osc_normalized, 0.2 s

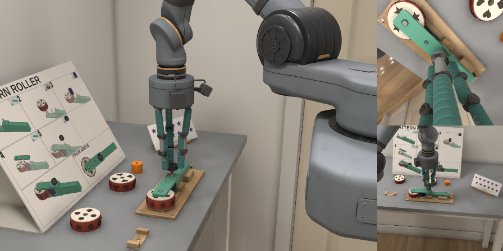R 467 -273 83, -1 0 -100, 100 -2 -1, 26. Camera 150 730 519, 25 -91 -32, -96 -27 1

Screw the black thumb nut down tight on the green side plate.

[-0.002, 0.002, -0.026, 0.000, 0.000, 0.000, 0.68]
